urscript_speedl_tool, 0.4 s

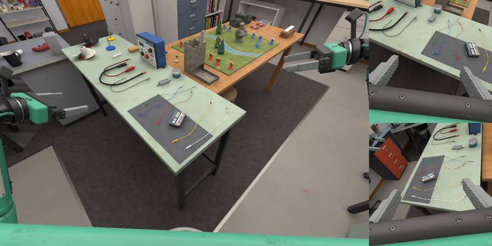R 339 259 483, -87 40 30, 40 21 89, 110. L -370 343 389, 39 50 77, 88 5 -47, 110. Camera 591, 0 75 66, 100 0 0

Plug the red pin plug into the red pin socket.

speedl(in_tool([-0.031, -0.029, 0.080, -0.22, -0.09, 0.16]), a=5) # right
rq_move(58) # right
speedl(in_tool([0.016, 0.043, 0.066, 0.00, -0.25, -0.06]), a=5) # left
rq_move(121) # left
